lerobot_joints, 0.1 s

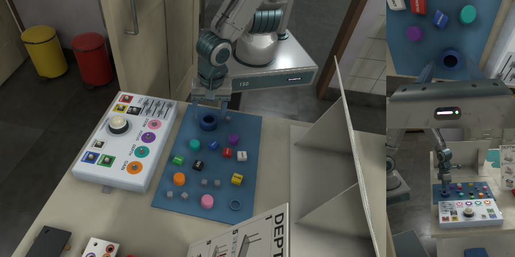R joints 2 26 -44 128 31 36 -57, 359 -241 48, 1 0 -100, -18 -98 0, 71. Torso joints 479. Camera 959 -401 645, -67 12 -73, 17 99 1
{"j1.pos": 1.7, "j2.pos": 25.9, "j3.pos": -43.5, "j4.pos": 128.0, "j5.pos": 30.8, "j6.pos": 36.4, "j7.pos": -57.4, "grip.pos": 64, "t1.pos": 479.1}

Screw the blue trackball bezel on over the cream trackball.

{"j1.pos": 2.1, "j2.pos": 26.5, "j3.pos": -43.1, "j4.pos": 128.0, "j5.pos": 31.2, "j6.pos": 36.1, "j7.pos": -57.7, "grip.pos": 64, "t1.pos": 479.0}
